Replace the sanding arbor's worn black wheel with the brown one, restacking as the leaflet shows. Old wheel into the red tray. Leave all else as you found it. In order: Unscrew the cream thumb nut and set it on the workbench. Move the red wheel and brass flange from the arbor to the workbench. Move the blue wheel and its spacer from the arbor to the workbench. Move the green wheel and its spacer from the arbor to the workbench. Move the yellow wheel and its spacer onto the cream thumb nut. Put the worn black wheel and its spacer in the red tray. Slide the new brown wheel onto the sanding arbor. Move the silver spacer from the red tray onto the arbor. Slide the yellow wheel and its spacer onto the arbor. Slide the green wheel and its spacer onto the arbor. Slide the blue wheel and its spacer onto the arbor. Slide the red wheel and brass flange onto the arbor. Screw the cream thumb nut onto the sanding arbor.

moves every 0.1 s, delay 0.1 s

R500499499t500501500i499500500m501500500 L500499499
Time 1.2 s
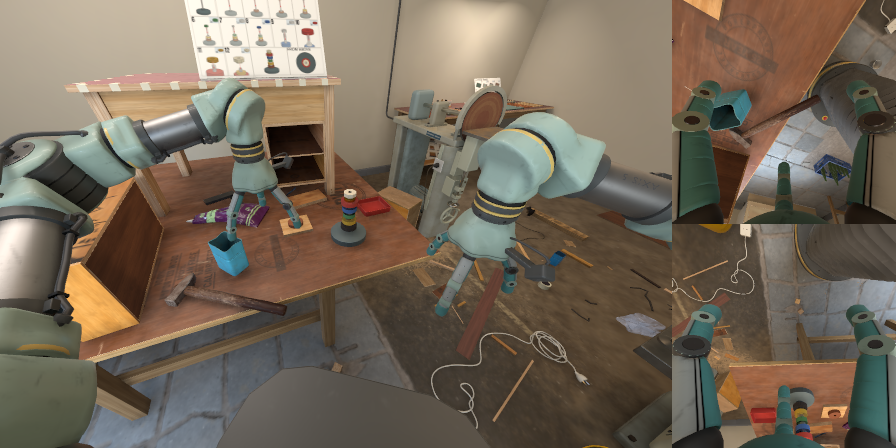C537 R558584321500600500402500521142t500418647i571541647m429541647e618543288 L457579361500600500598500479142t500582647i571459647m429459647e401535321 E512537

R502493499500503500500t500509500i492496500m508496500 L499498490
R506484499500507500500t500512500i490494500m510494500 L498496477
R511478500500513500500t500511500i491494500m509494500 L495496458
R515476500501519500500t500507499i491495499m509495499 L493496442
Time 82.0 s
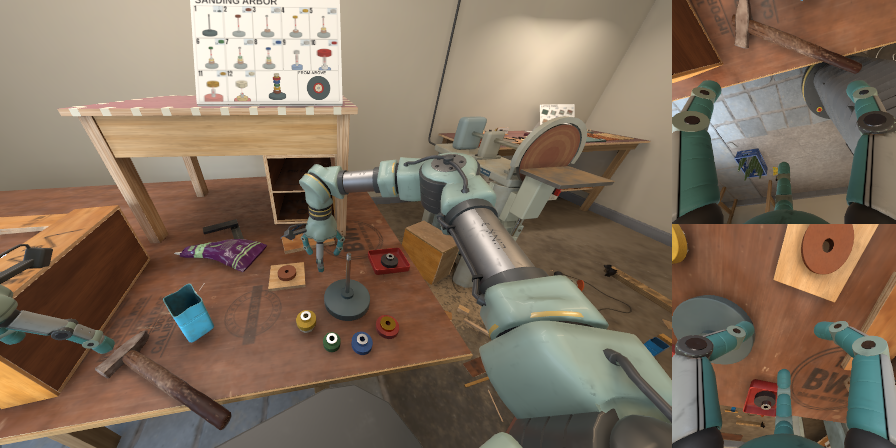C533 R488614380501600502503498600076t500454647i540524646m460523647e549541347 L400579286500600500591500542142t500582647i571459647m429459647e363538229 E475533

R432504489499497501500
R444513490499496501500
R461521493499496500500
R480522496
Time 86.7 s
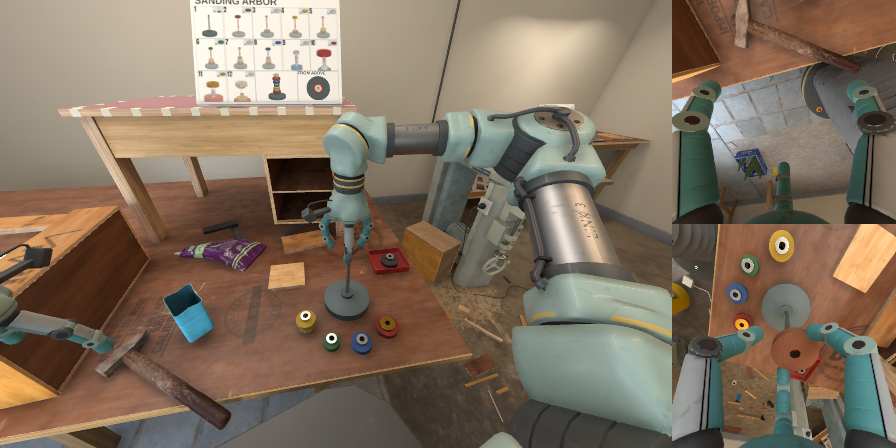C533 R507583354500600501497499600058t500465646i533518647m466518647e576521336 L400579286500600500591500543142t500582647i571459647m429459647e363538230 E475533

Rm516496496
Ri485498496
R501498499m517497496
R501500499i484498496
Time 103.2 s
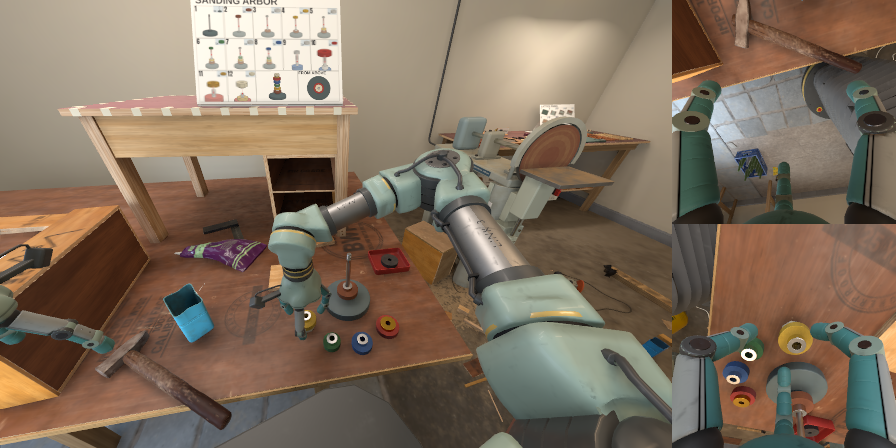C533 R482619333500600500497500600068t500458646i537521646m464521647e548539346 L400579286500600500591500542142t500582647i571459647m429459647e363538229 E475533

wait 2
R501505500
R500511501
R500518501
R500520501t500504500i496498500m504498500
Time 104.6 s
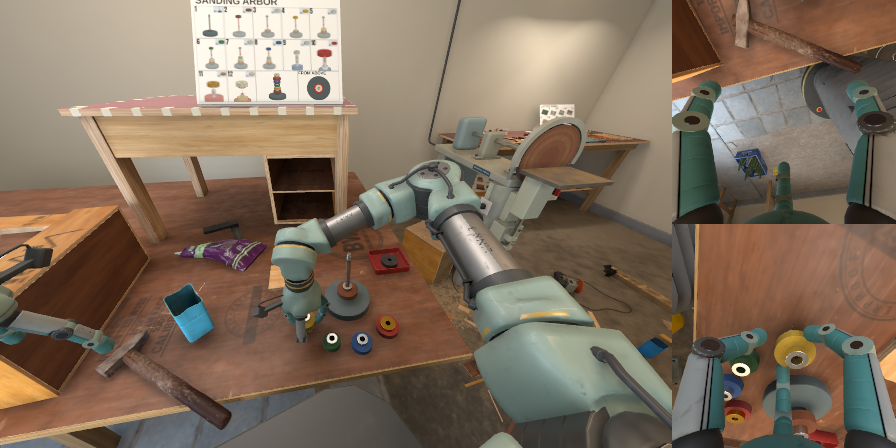C533 R482627333500600500497500600047t500471645i530515646m471515646e547544347 L400579286500600500591500542142t500582647i571459647m429459647e363538229 E475533

R501452500m511497497
R501439499
R502431499i490498497m510499497
R503429500t500495502i497503501m502503501
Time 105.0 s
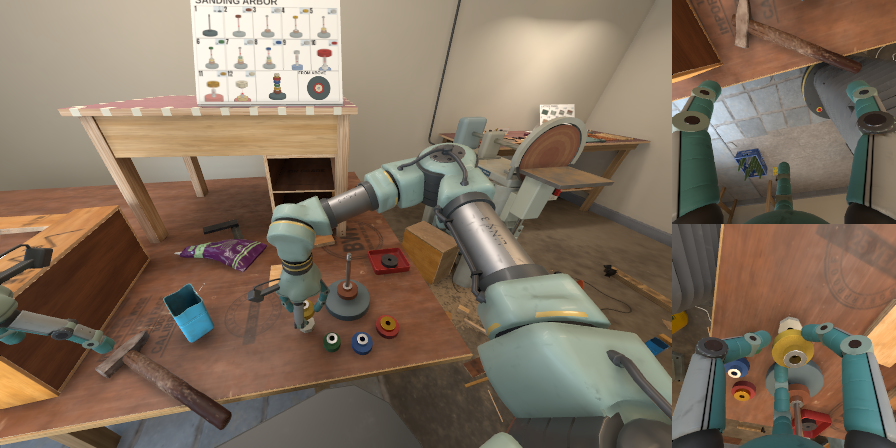C533 R482612334500600500497500600044t500474644i530513646m471512646e549536346 L400579286500600500591500542142t500582647i571459647m429459647e363538229 E475533

R510430506i496503501m503504501
R518435512i495503501m504504501
R532446522i494501500m505502500
R543461530i493500499
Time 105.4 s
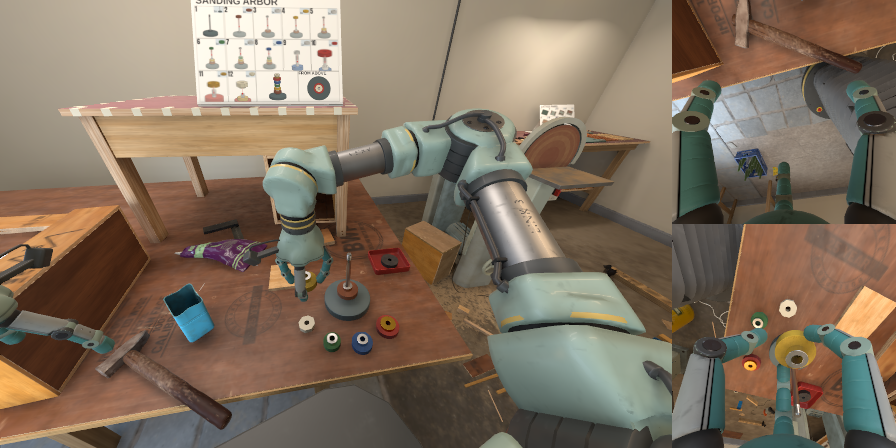C533 R485590336500600500497500600050t500470646i530517648m470517648e554523341 L400579286500600500591500542142t500582647i571459647m429459647e363538230 E475533

R552478537m506500499
R554490540i493499498m507499498
R549497535i492499498m508498498
R539500528
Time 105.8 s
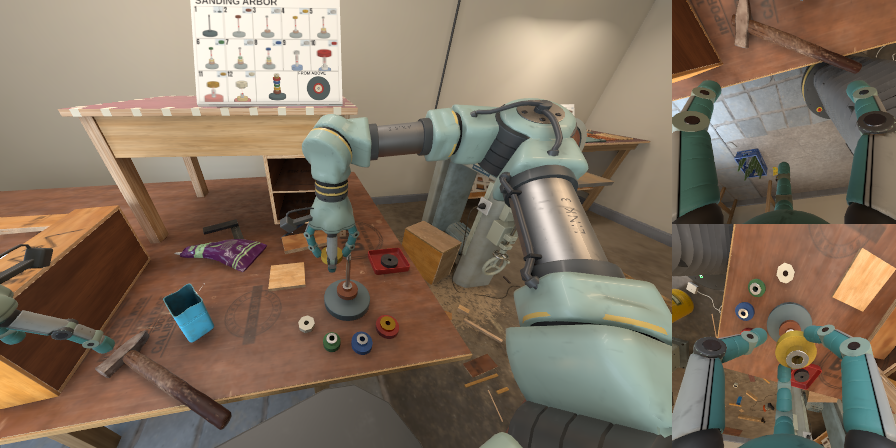C533 R500583348499600500497500600050t500470646i530517648m470518648e568519337 L400579286500600500591500542142t500582647i571459647m429459647e363538230 E475533

R524500517i491498498m509498498
R512499508i491498497m509497497
Rm510497497
Ri490498497
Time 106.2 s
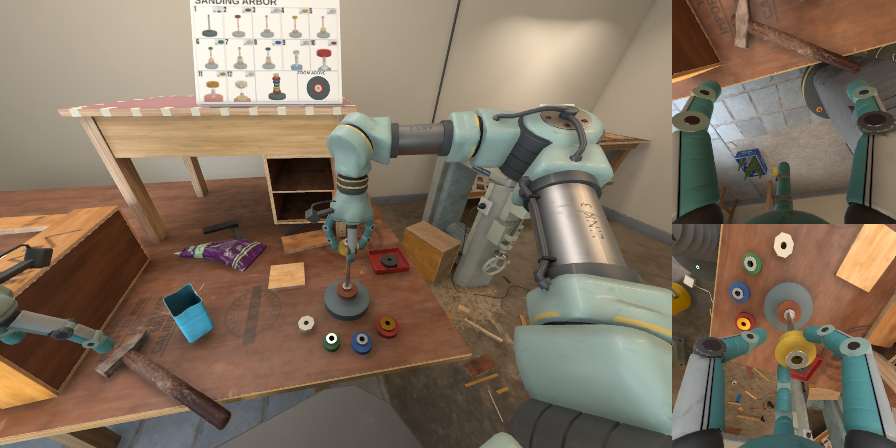C533 R508583354500600500497500600049t500470646i529516647m470517647e577521336 L400579286500600500591500543142t500582647i571459647m429459647e363538229 E475533

Rm511497497
Ri489498497
R501501498m512497497
R501504498i488498497
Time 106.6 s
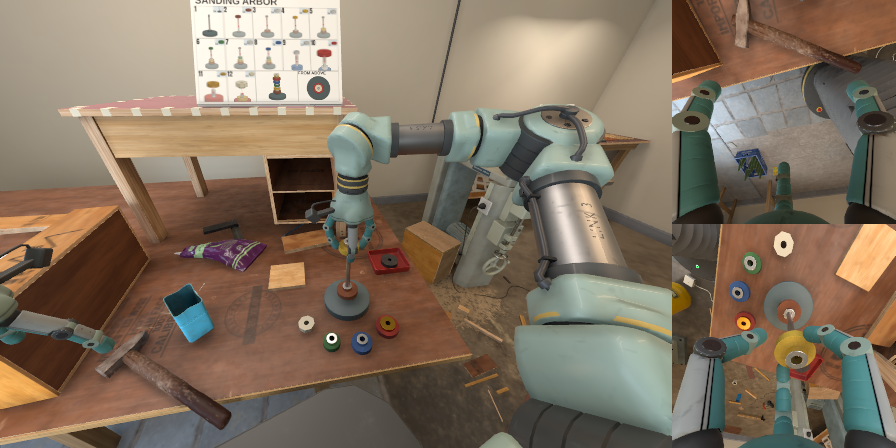C533 R508583354500600500497500600049t500470646i529516647m470516647e577521335 L400579286500600500591500542142t500582647i571459647m429459647e363538230 E475533

R501507498m513498497
R501507498i488498496
R501507499i487497496m514498496
R501506499
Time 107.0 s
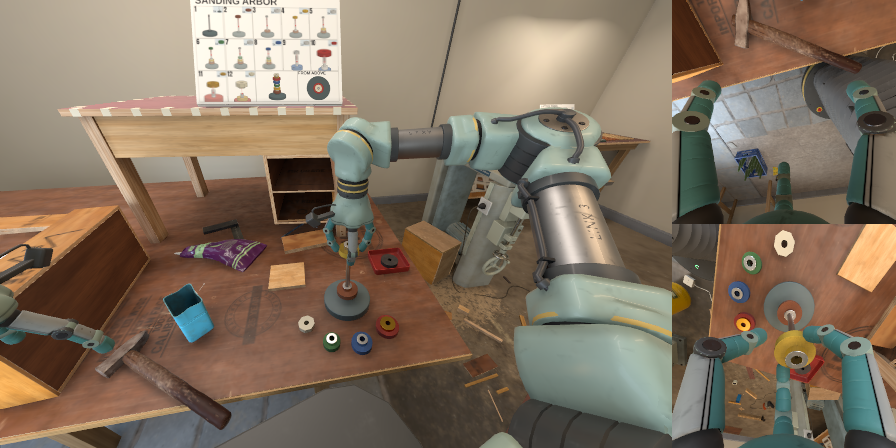C533 R509586353500600500497500600049t500470646i529516647m470516647e577522336 L400579286500600500591500542142t500582647i571459647m429459647e363538230 E475533

R500504499m515498496
R500502499i486498496
Rm515498496
Ri485498496m516498495
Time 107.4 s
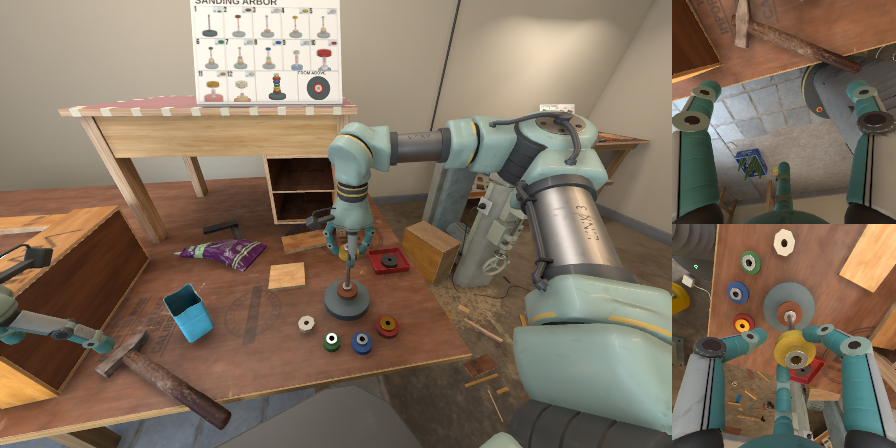C533 R508587353500600500497500600048t500470646i529515647m471516647e577523336 L400579286500600500591500542142t500582647i571459647m429459647e363538230 E475533

hold
Ri484498496m517497495
R501500499
R501506498
R501514498501500500500i483498495m518498495
R501523498507500500500
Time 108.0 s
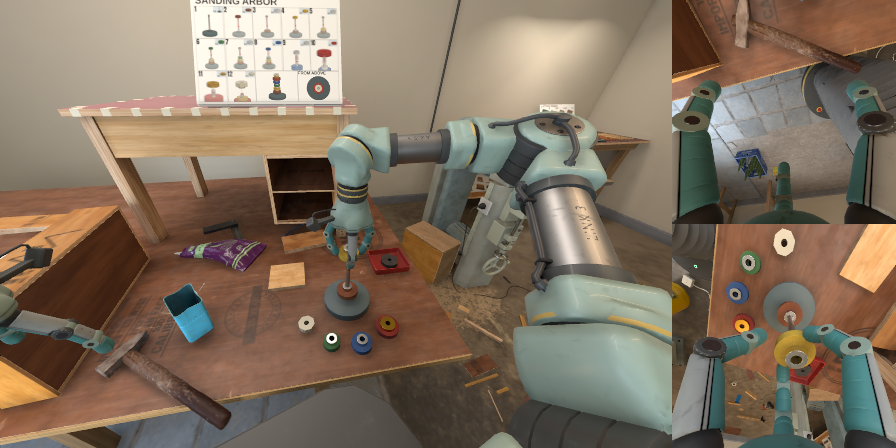C533 R509588353500600500497500600048t500470646i529516647m471516647e577523336 L400579286500600500591500542142t500582647i571459647m429459647e363538230 E475533

R501530497513500500500i482498495
R501536497519500501500m519497495
R501541496523500501500i481498495
R500544496523500501500
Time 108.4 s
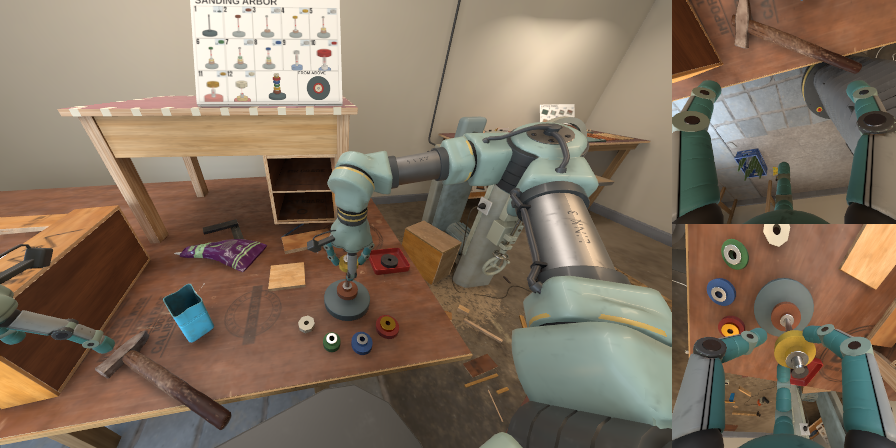C533 R509598353500599514497486599048t500470646i529516647m471516647e578527338 L400579286500600500591500542142t500582647i571459647m429459647e363538229 E475533

R500544496521500501500m520497494
R500540497514500501500i480497494
R500533498t500495500i484500495m516499495
R500521499t500486500i492505496m508504496
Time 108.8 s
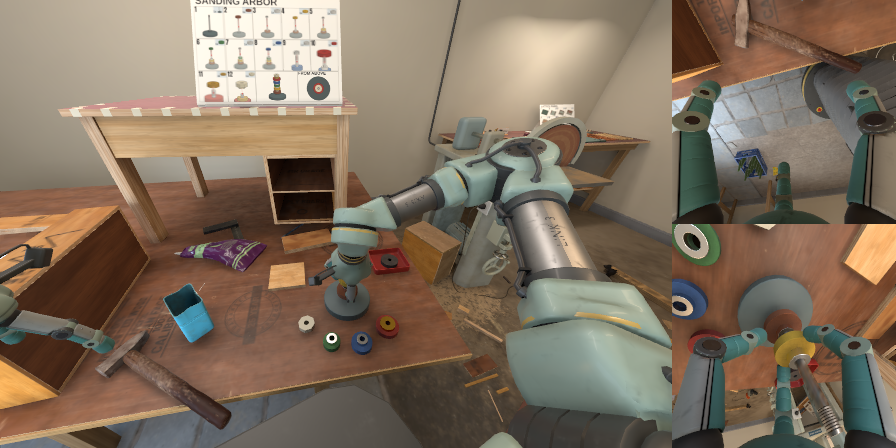C533 R509612353499594535497465594048t500469646i529516647m471516647e575533341 L400579286500600500591500543142t500582647i571459647m429459647e363538230 E475533

R500509499t500496500i486502495m513501495
R500500499t500492500i494505497m506505497
Rt500491500i500508499m500508499
R500497500i503509500m498509499
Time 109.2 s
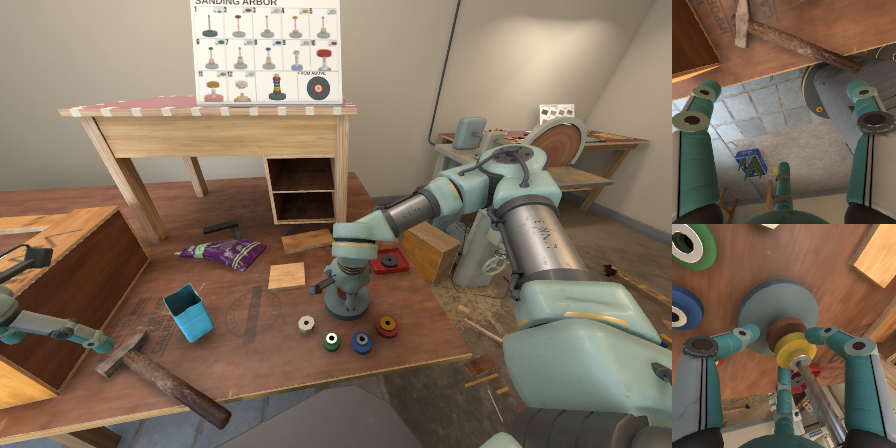C533 R509616353499593536497464593059t500459646i530519645m470519645e574536342 L400579286500600500591500542142t500582647i571459647m429459647e363538230 E475533

R501496500i505507500m496507500
R501487500i505506500m495506500
R501476499499500500500i509499501m491500501
R501462500493500500500i508497501m492498501
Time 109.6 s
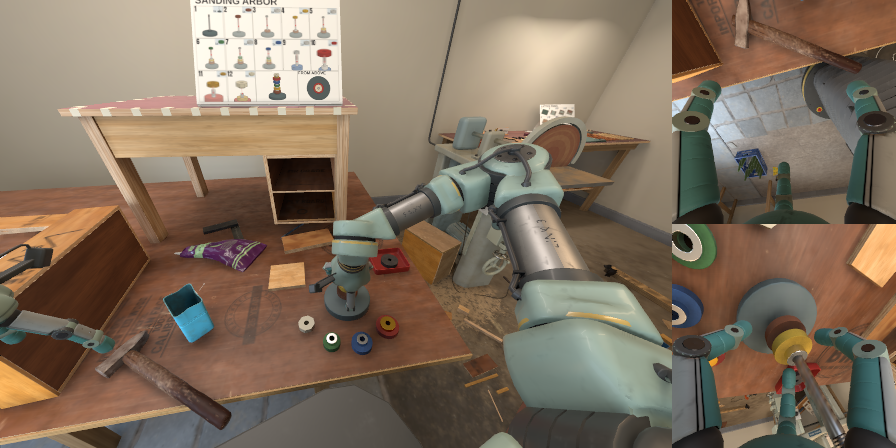C533 R509614353499593536497464593076t500452646i535529645m465528645e574535342 L400579286500600500591500542142t500582647i571459647m429459647e363538229 E475533

R501453501487500500500i506496501m494497501
R501448502481500500500
R500446502479500500500
R500445502478500499500
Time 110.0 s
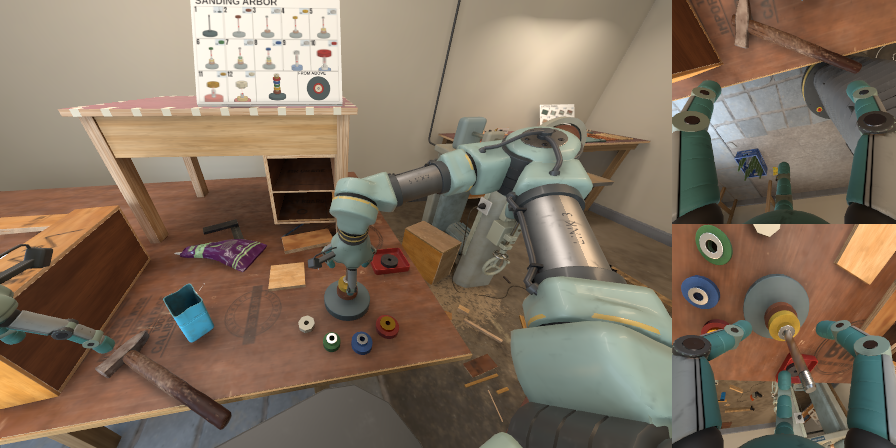C533 R509600353500597523497477597081t500451646i542524646m458525646e577528338 L400579286500600500591500542142t500582647i571459647m429459647e363538230 E475533

R498447498479500499500t500504500i496498500m503497500
R492456481484499500500t500512500i490494500m510494500
R485470462t500503500i496497500m504497500
R479486445t500502500e482486499
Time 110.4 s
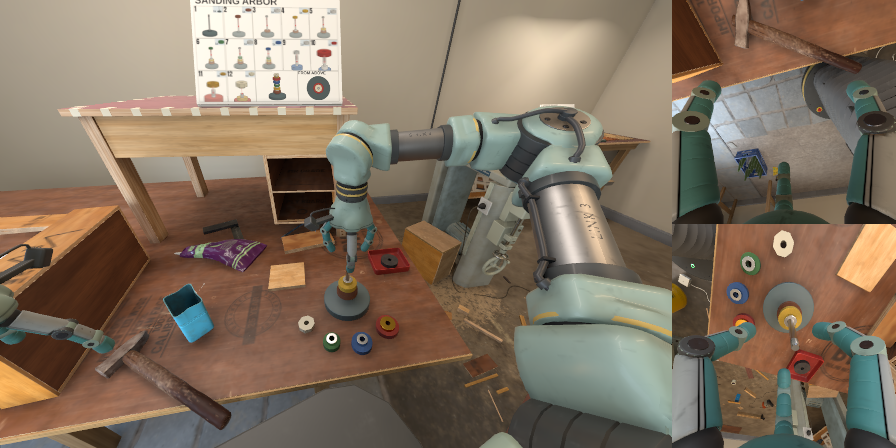C533 R507585351500600501497499600068t500459647i536521646m463521646e577521336 L400579286500600500591500543142t500582647i571459647m429459647e363538229 E475533

R477500437t500504500i496498500m504498500
R478520441i495497499
R482539452t500502500i498499500m502499500
R489557469t500502500i498499500m502499500
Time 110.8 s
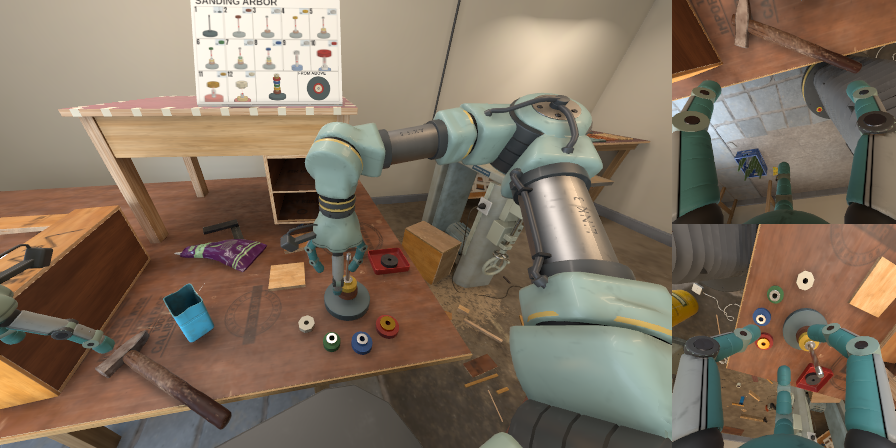C533 R500585332500600501496499600060t500462647i533519646m467519646e571518336 L400579286500600500591500543142t500582647i571459647m429459647e363538230 E475533

R495567484t500506499i494496499m507496499
R499572493t500502500i498499500m502499500
R501571497i500500501
R501562498
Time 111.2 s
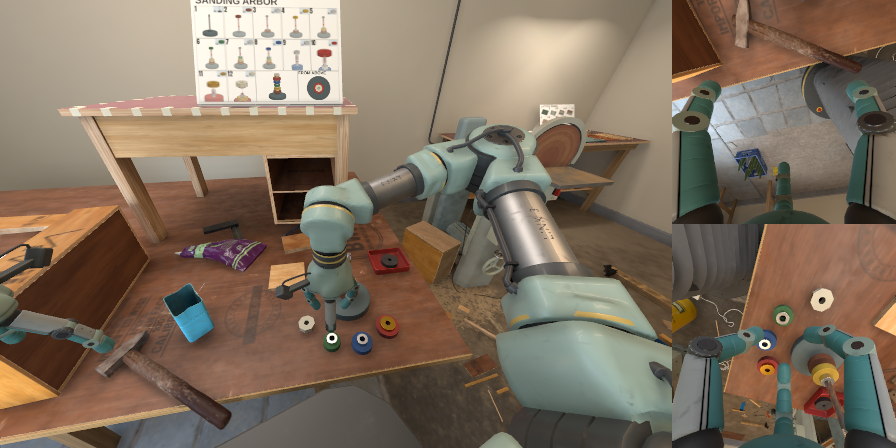C533 R498607327500600500496500600053t500465646i530517646m470517646e564528342 L400579286500600500591500542142t500582647i571459647m429459647e363538230 E475533

R501549499t500499500
R501530499
hold
R501504499m499500500
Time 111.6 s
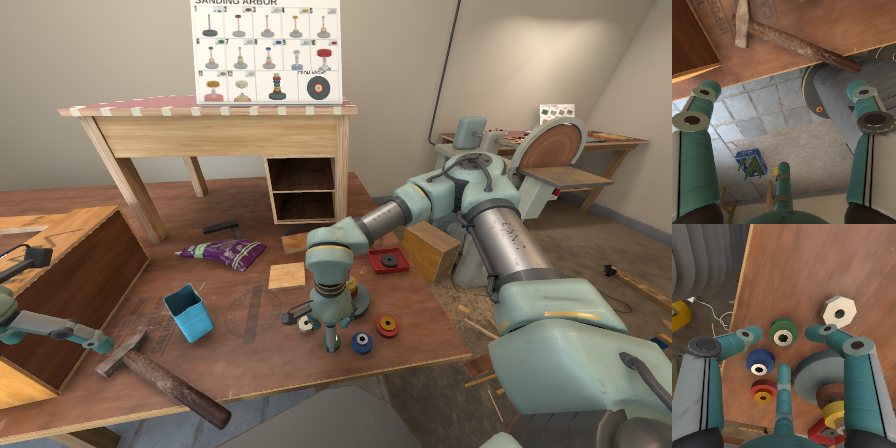C533 R498623326500600500496500600056t500464646i531518647m469518646e561540345 L400579286500600500591500542142t500582647i571459647m429459647e363538229 E475533

hold
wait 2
R501505500
R501511500
R501518499
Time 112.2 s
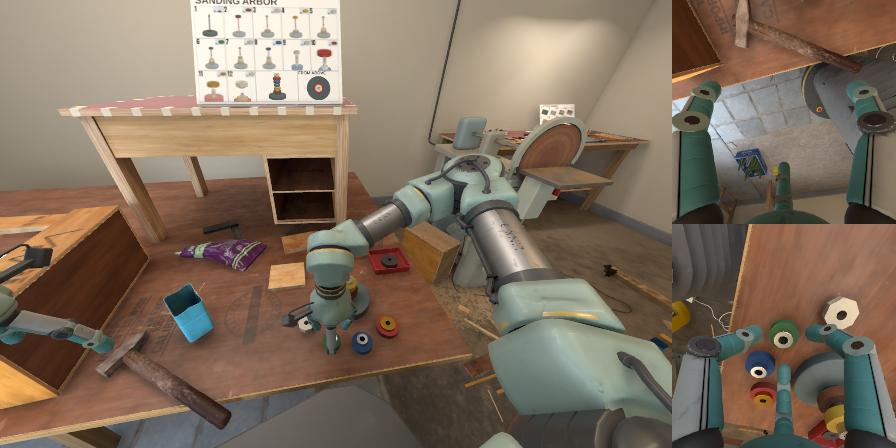C533 R498624326500600500496500600056t500464646i531518647m468518646e561541346 L400579286500600500591500542142t500582647i571459647m429459647e363538230 E475533

R501521499t500504500i496498500m503498500
R501517499t500512500i489494500m510494500
R501511499m510495500
Rt500502500i496498499m503499500
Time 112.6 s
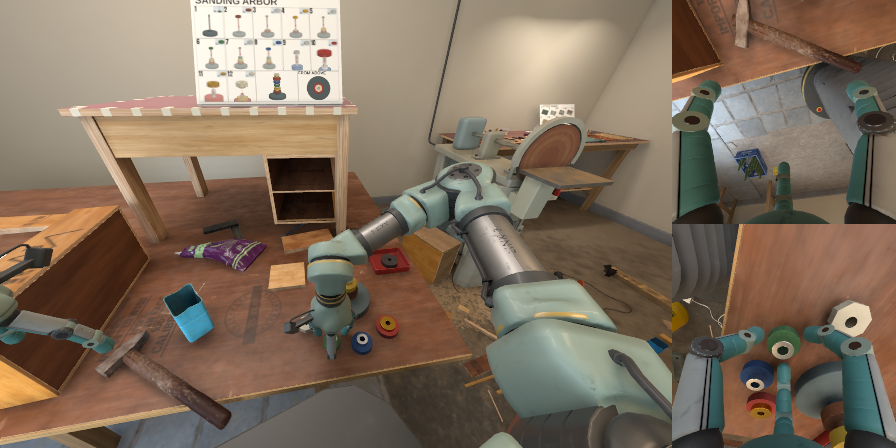C533 R498630326500600500496500600047t500469647i527516647m472516646e560545347 L400579286500600500591500543142t500582647i571459647m429459647e363538230 E475533

Rt500504498i493496497m506497498
Rt500508497i489494495m510494496
R501498499t500509497i488493495m512493495
R501485499
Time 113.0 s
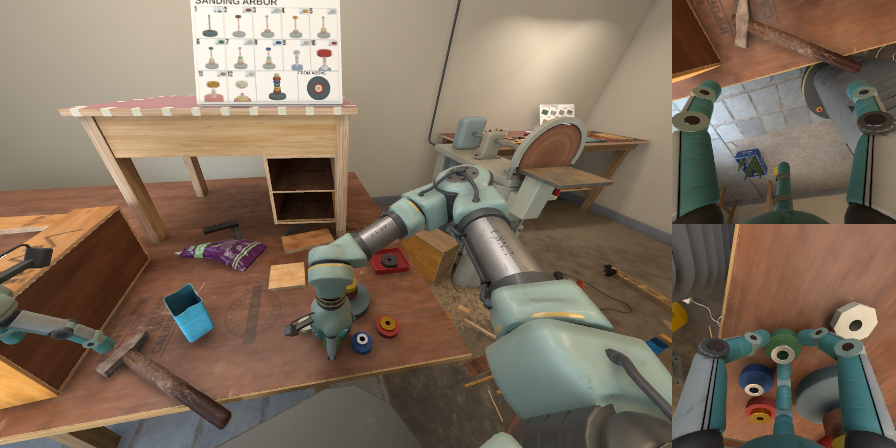C533 R498631326500600500496500600037t500474646i522513646m476513646e560546347 L400579286500600500591500542142t500582647i571459647m429459647e363538230 E475533

R501470499i488493495
R500450500
R501437499
R501428500
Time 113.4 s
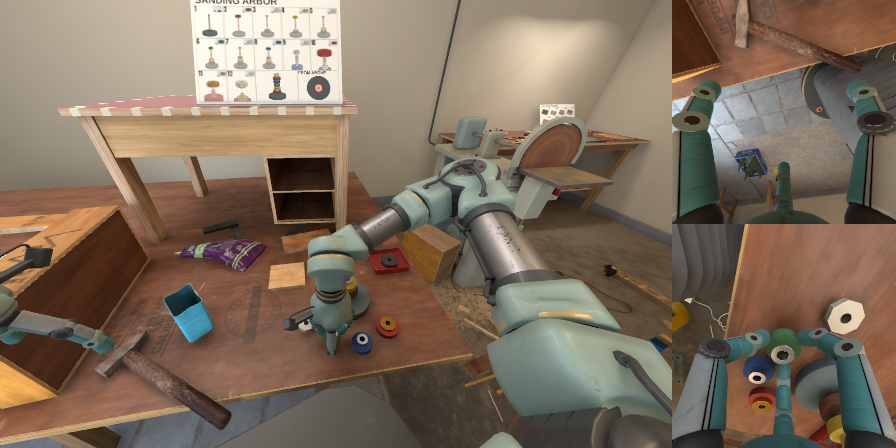C533 R498624326500600500496500600036t500474646i522513646m476513646e561541346 L400579286500600500591500542142t500582647i571459647m429459647e363538229 E475533

R502426500
R503426507
R506430516
R511440531
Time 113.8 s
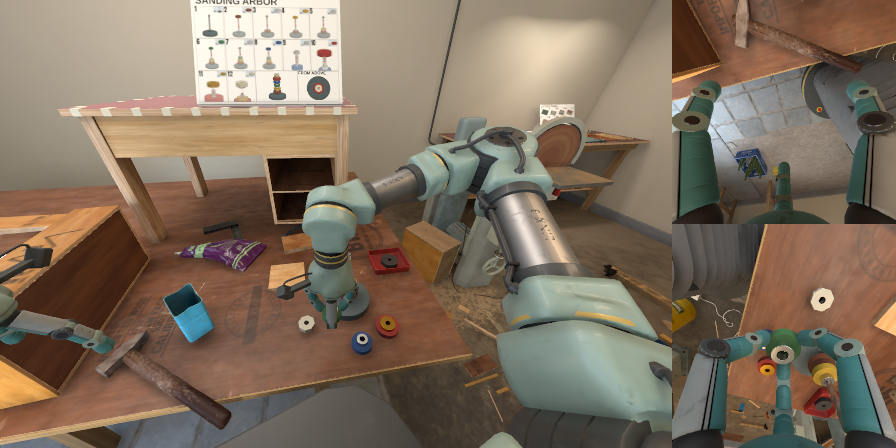C533 R498601327500600500496500600036t500474646i522513646m476513646e566527341 L400579286500600500591500542142t500582647i571459647m429459647e363538230 E475533

R516453545
R521470557
R523484563m512495495e514496494
R521494558
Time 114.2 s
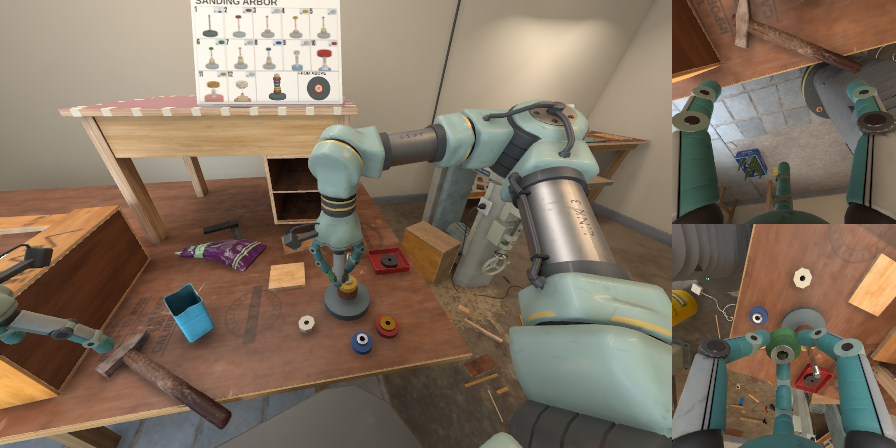C533 R502584339499600500496500600036t500474646i522513646m476513646e573520336 L400579286500600500591500542142t500582647i571459647m429459647e363538230 E475533

R517499547
R511500529
hold
hold
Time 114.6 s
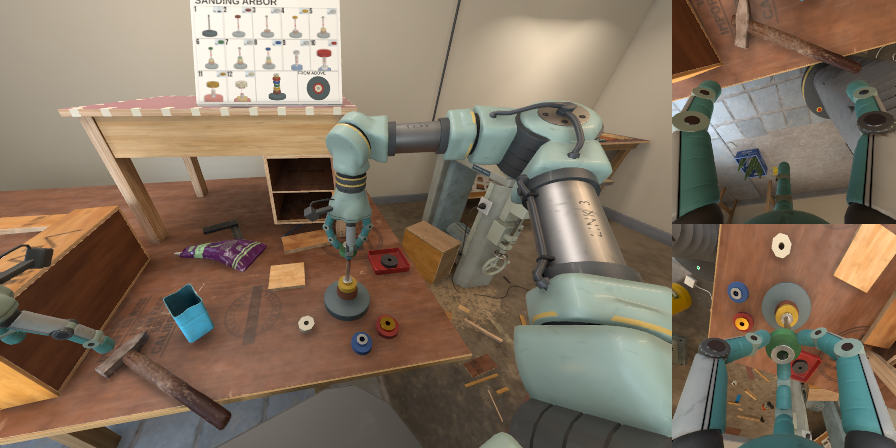C533 R508583356499600499496501600036t500474646i522512646m477513646e576520335 L400579286500600500591500542142t500582647i571459647m429459647e363538229 E475533

hold
hold
R500502499
R500506499
R500508499
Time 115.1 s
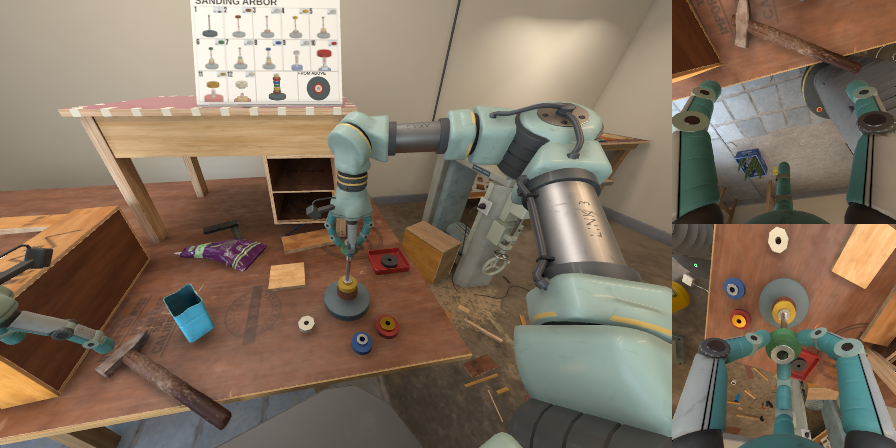C533 R508584357500600500496500600036t500474646i522512646m477513646e576520335 L400579286500600500591500542142t500582647i571459647m429459647e363538230 E475533

R501508499
R501506499
R501505499
R501503499
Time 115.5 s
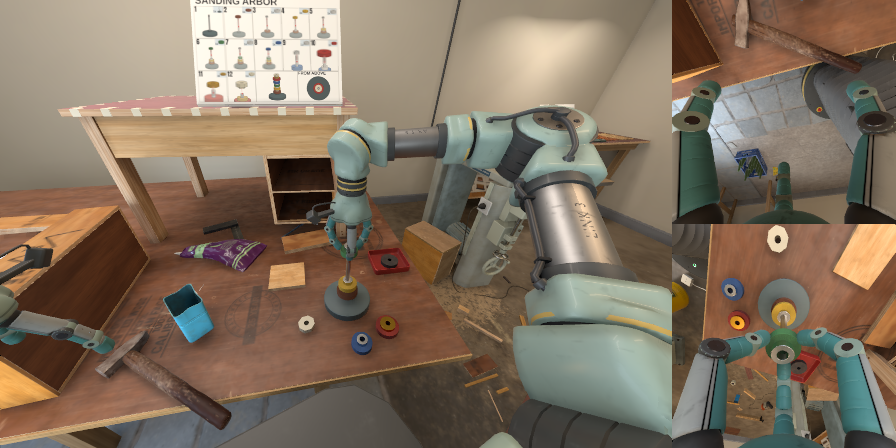C533 R508586357500600500496500600036t500474646i522512646m477513646e576522336 L400579286500600500591500543142t500582647i571459647m429459647e363538229 E475533

hold
hold
R500499499
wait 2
R501505499
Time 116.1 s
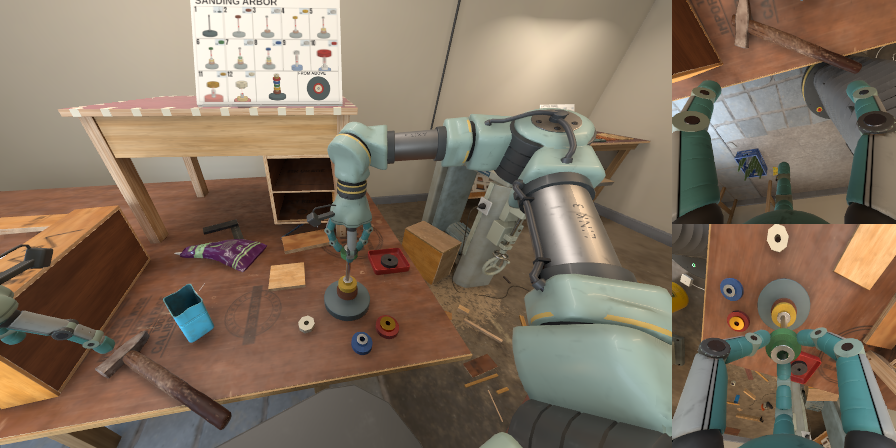C533 R508588357500600500496500600036t500474646i522512646m477513646e576522336 L400579286500600500591500542142t500582647i571459647m429459647e363538229 E475533

R501512500
R501522500
R501530499
R500539499
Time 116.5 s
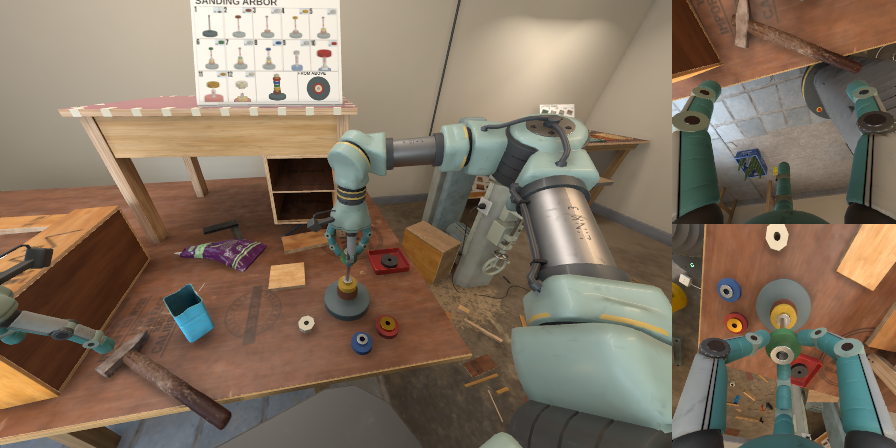C533 R508592357500600500496500600036t500474646i522512646m477513645e576524337 L400579286500600500591500542142t500582647i571459647m429459647e363538230 E475533

R501545499
R500540499
R501530499t500507498i491496497m508496498
R500517498t500502499i497499499m503499499
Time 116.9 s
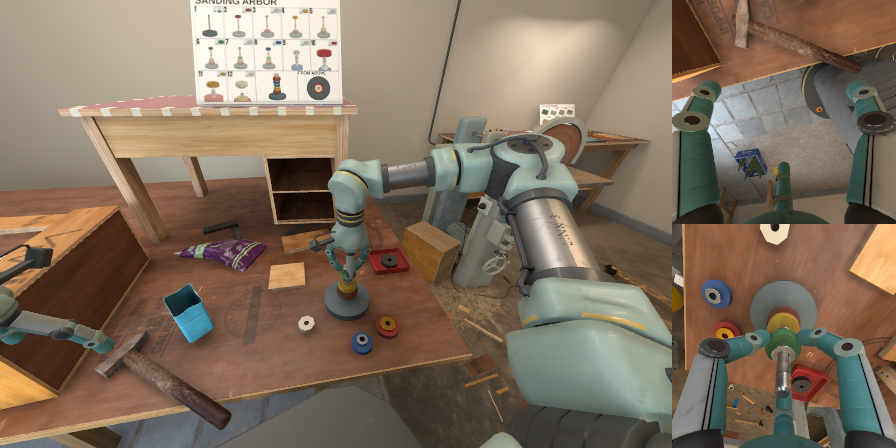C533 R508605357500600500496500600036t500474646i522512646m477513646e575531340 L400579286500600500591500542142t500582647i571459647m429459647e363538229 E475533

Rt500499500i501500500m499500500
R500500499t500498500i502501500m499501500
R501497499t500497500i503501500m498501500
R501490499t500496500i503502500m497502500
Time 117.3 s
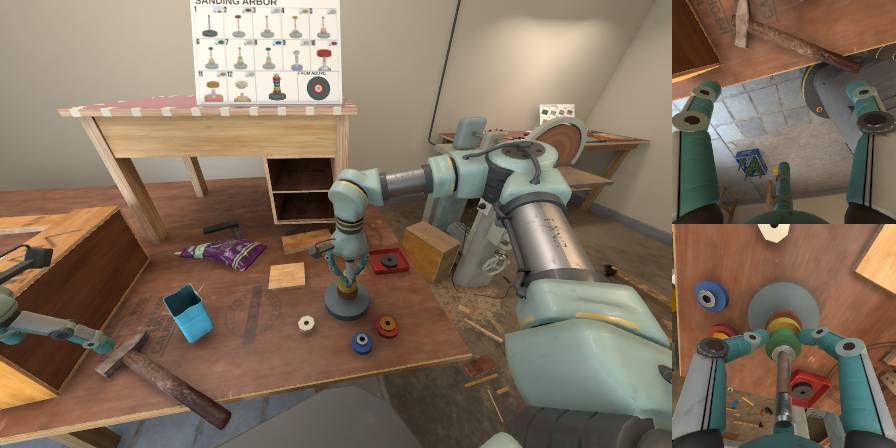C533 R508609357500600500496500600040t500472646i524513646m475514646e575534341 L400579286500600500591500542142t500582647i571459647m429459647e363538229 E475533

R501481499t500493500i507504500m494504500
R500468499t500494500
R500457499i504503500
R500450499
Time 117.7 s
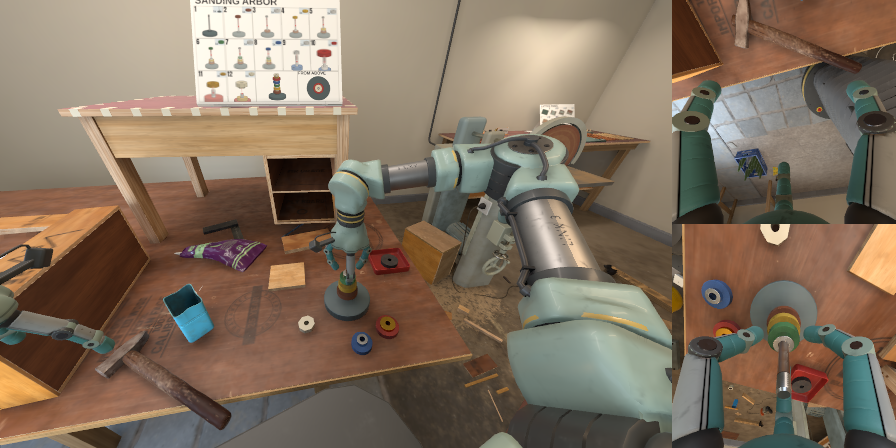C533 R508603357500600500496500600054t500465646i531517646m470517646e576531340 L400579286500600500591500542142t500582647i571459647m429459647e363538229 E475533

R501448496500501500500t500496500i504503500m496502500
R504454485500504499500t500495500
R508463469500508499500
R512477453500512500500m498501500
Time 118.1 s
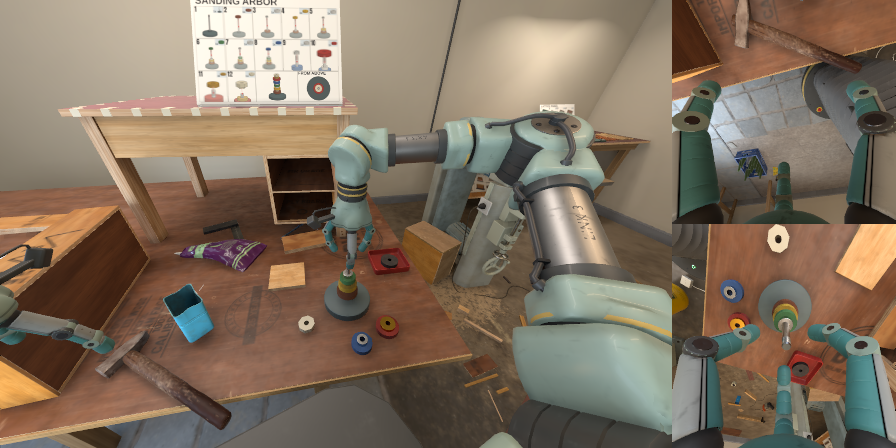C533 R509587355500600500498500600063t500460646i534520647m466519646e576523337 L400579286500600500591500542142t500582647i571459647m429459647e363538229 E475533

R515489442500514500500
R516503438500515500500e519500492
R515515440500515500500e514505496
R513532451499513500500
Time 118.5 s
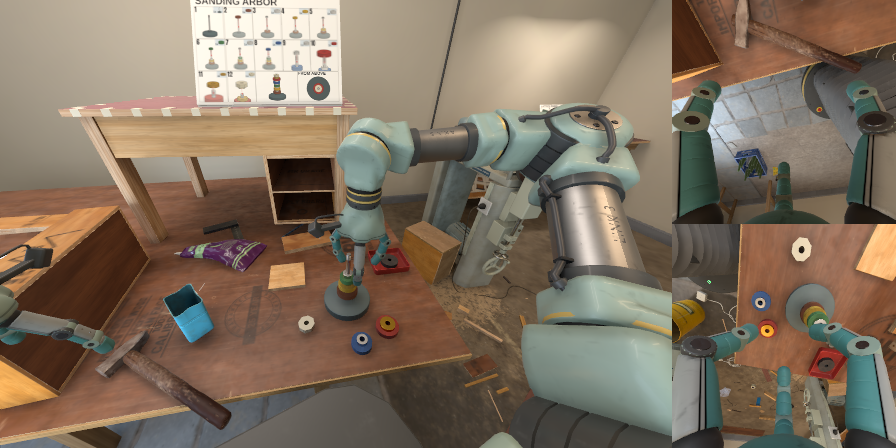C533 R513584338500600501514499599065t500459646i535520647m465520646e582520333 L400579286500600500591500542142t500582647i571459647m429459647e363538230 E475533

R509546464499510500500
R506557479499508500500
R503562489499506500500
R501564495500505500500
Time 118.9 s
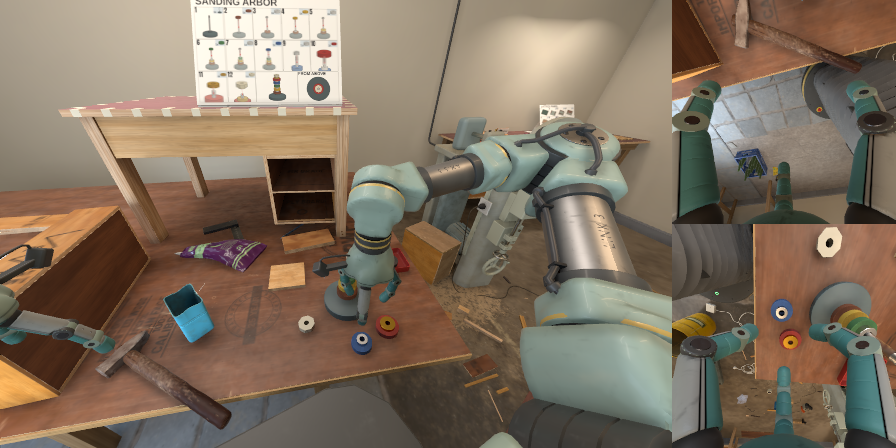C533 R516599327500600500525500597065t500459646i535520647m465520646e584526335 L400579287500600500591500542142t500582647i571459647m429459647e363538230 E475533

R501563497500505500500
R501554498
R501542498500503501500
R501525499
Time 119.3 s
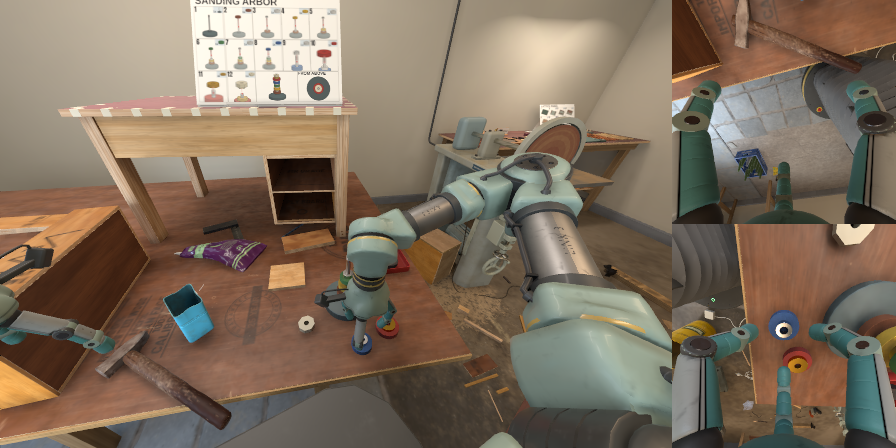C533 R516619326501600500530500595065t500459646i535520647m465520646e582538340 L400579286500600500591500542142t500582647i571459647m429459647e363538230 E475533

hold
hold
R500500499
hold
hold
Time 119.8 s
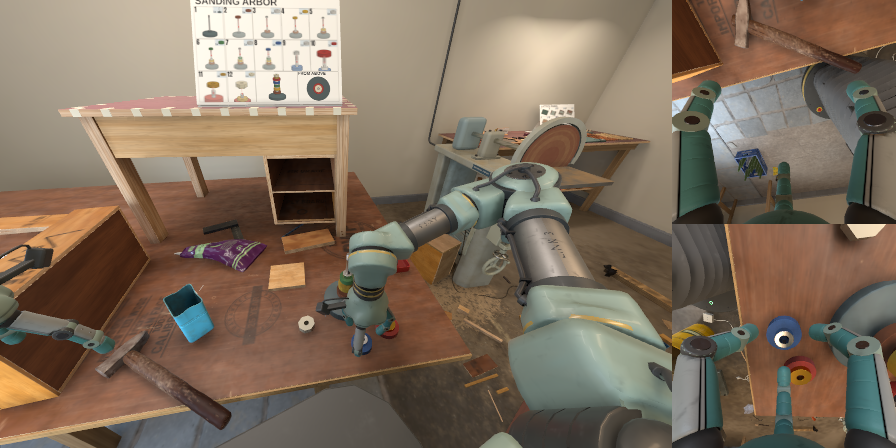C533 R516623326500600500531500595065t500459646i535520647m465520646e581543341 L400579286500600500591500542142t500582647i571459647m429459647e363538230 E475533

R501505499
R501511500
R501518499e494509503
R501521500t500504500i496498500m503498500
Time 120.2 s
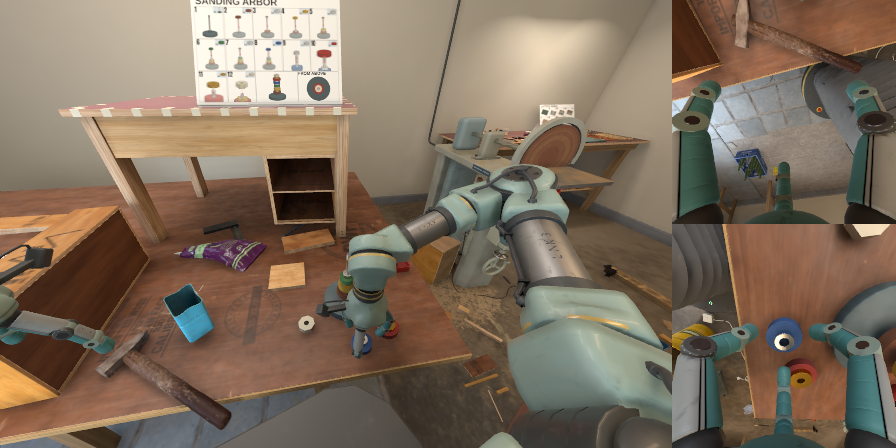C533 R516626326500600500531500595065t500459646i535520647m465520646e581544341 L400579286500600500591500543142t500582647i571459647m429459647e363538230 E475533

R500517499t500511500i490494500m510494500
R501511499t500511500i490494500
Rt500501500i498499500m502499500
Rt500504499i494497498m505497498
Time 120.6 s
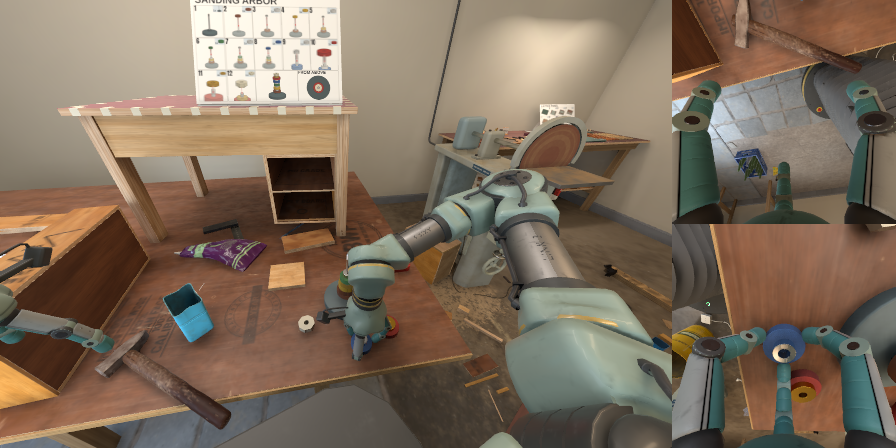C533 R516631326500600500531500595046t500469646i527515647m473516646e580546342 L400579286500600500591500543142t500582647i571459647m429459647e363538230 E475533

Rt500508498i490494496m510494497
R500497500t500510497i488493495m512493496
R500485500
R500469500500499500500
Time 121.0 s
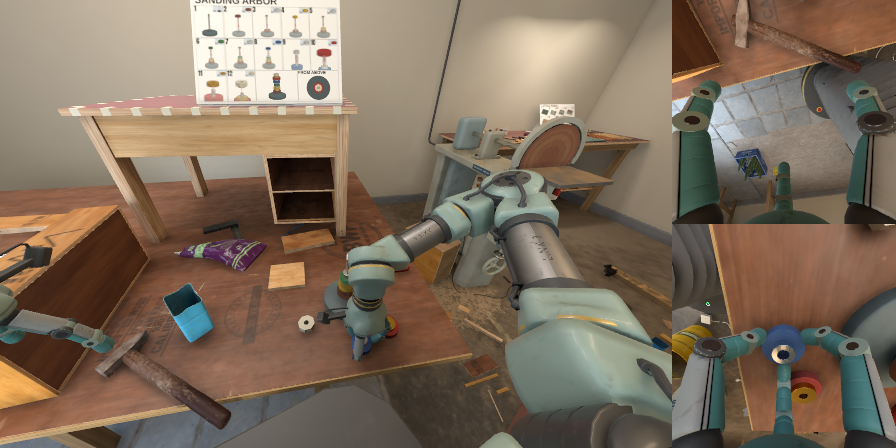C533 R516631326500600500531500595044t500470646i525515646m474515646e580546342 L400579286500600500591500542142t500582647i571459647m429459647e363538230 E475533

R500450499500496500500
R501437498500494500500
R501429498500492500500
R500426500500491500500
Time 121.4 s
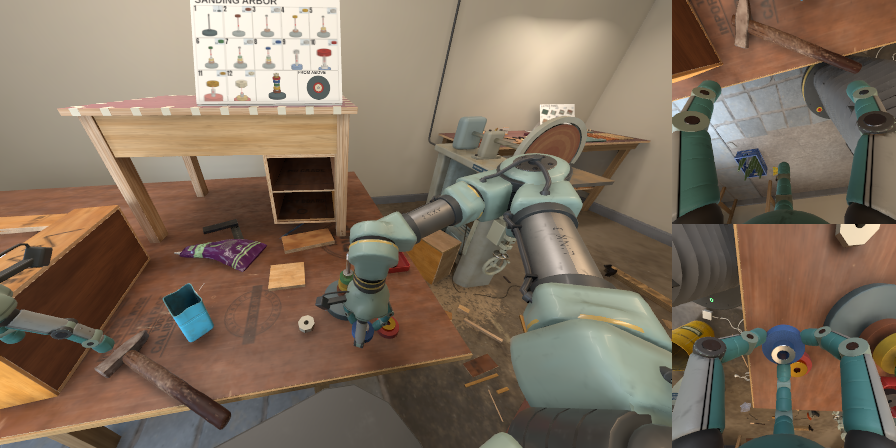C533 R516616326500600500527500596044t500470646i525515645m474515646e582539340 L400579286500600500591500542142t500582647i571459647m429459647e363538230 E475533

R498426507500490499500
R496430516500489499500
R492440531500488499500
R489453546500487500500e490474494
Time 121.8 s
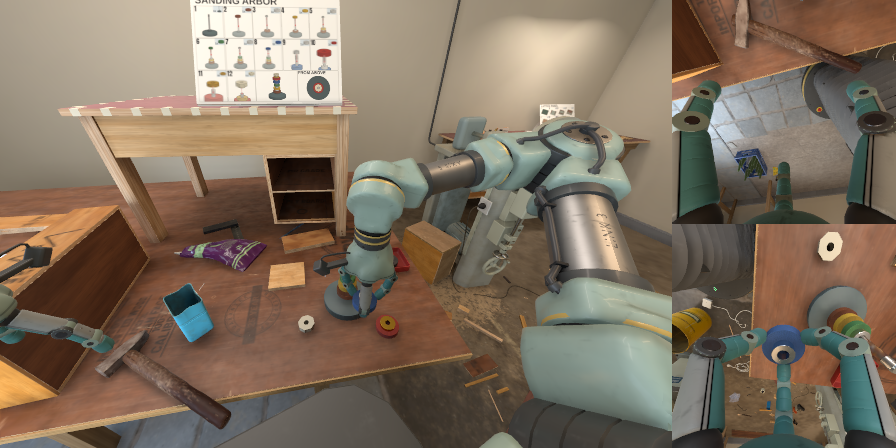C533 R515593329500600500516500599044t500470646i525515645m474515646e585526334 L400579286500600500591500543142t500582647i571459647m429459647e363538230 E475533

R486470558500487500500
R485484565500488500500
R487494559500490500500
R490499548501492500500
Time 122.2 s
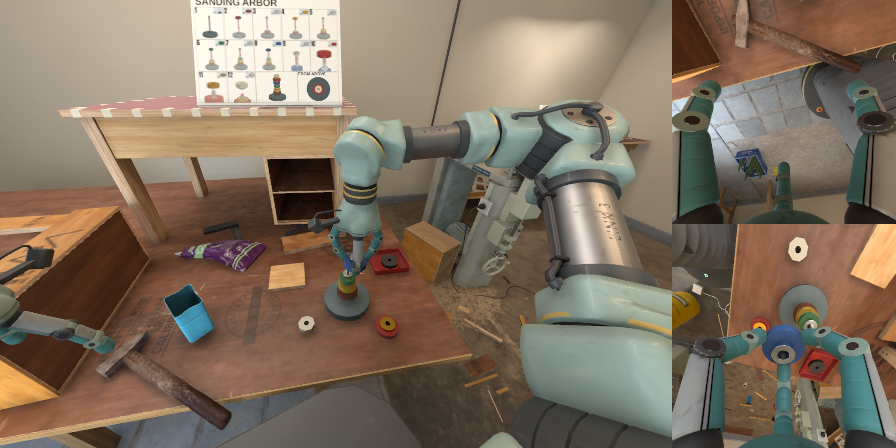C533 R511584347500600499502501600044t500470646i525515645m474515646e581520333 L400579286500600500591500542142t500582647i571459647m429459647e363538230 E475533

R494500529501495500500
hold
hold
R500498500
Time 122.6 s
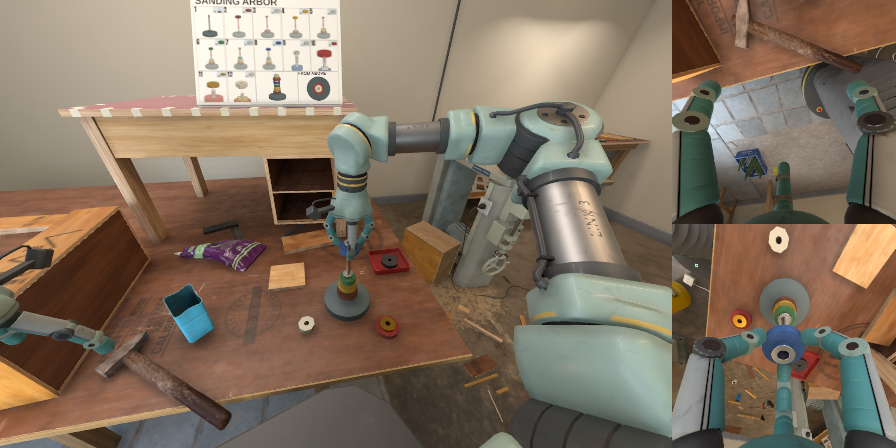C533 R509584357500600500497500600044t500470646i525515645m474515646e576520335 L400579286500600500591500542142t500582647i571459647m429459647e363538229 E475533

hold
Ri490494497
R501501499
R501504499
R501507499
